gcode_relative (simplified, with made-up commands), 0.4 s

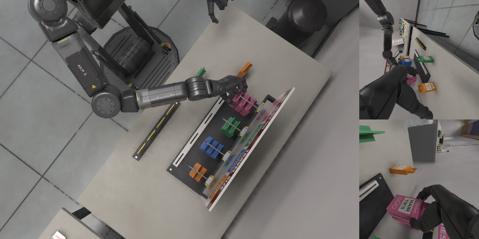R 612 -8 185, 76 2 -66, -2 100 0, 50, tips 15 13 124, 23 79 125, 7 79 125, -10 42 56, -22 41 52. L 359 243 201, 66 0 -75, 0 100 0, 96, tips 15 12 123, 24 -106 124, 7 -107 125, -10 -40 65, -21 -39 59. Base. Camera 572 -341 1302, -8 11 -99, 80 60 0

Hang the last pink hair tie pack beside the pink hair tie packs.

T1 G91 G1 X3.7 Y0.2 Z-2.3 A0.0 B0.0 C0.0 S35.5
T2 G91 G1 X0.5 Y0.0 Z-0.2
